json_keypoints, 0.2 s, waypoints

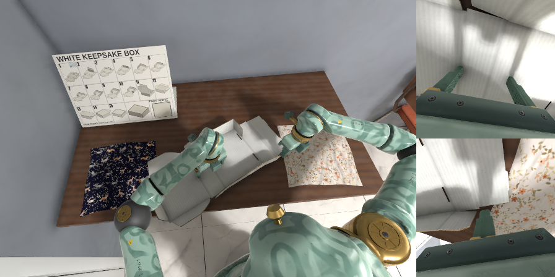R 454 -317 29, -1 20 -98, 7 -98 -20, 0. L 541 -39 15, 2 0 -100, 8 -100 0, 96. Base. Camera 270 90 764, 45 -21 -87, -46 -89 -2
{"right": {"points": [455.7, -341.1, 146.1, 453.8, -307.0, 30.6, 455.1, -326.5, 26.6]}, "left": {"points": [538.6, -38.9, 134.7, 545.7, -96.3, 14.7, 535.9, 19.0, 14.8]}, "base": [0.0, 0.0, 0.000]}

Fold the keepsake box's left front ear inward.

{"right": {"points": [441.2, -330.0, 144.5, 438.5, -295.8, 29.1, 439.9, -315.3, 25.0]}, "left": {"points": [538.7, -39.1, 121.1, 545.3, -95.5, 0.6, 535.8, 20.0, 1.7]}, "base": [-0.1, 0.0, 0.000]}
